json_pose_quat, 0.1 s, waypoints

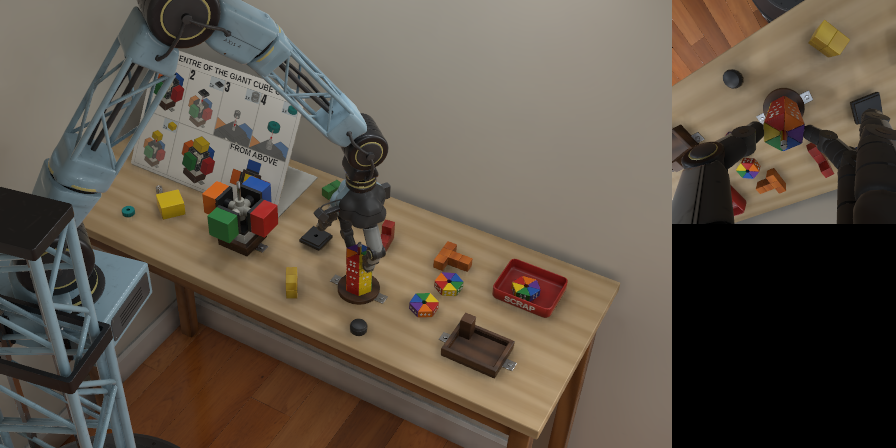R 434 -454 112, 0 0 -100, 67 74 0, 50, tips 0 -38 176, 30 107 171, 0 35 178, -30 97 175. Camera -988 -895 1475, 71 25 -66, 33 -94 0
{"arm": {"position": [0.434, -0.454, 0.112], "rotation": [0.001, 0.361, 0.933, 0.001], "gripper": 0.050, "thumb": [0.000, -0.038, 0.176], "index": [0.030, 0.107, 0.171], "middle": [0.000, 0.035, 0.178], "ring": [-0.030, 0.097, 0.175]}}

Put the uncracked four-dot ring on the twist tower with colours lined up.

{"arm": {"position": [0.434, -0.454, 0.111], "rotation": [0.000, 0.357, 0.934, 0.003], "gripper": 0.057, "thumb": [0.000, -0.042, 0.176], "index": [0.030, 0.108, 0.171], "middle": [0.000, 0.040, 0.178]}}
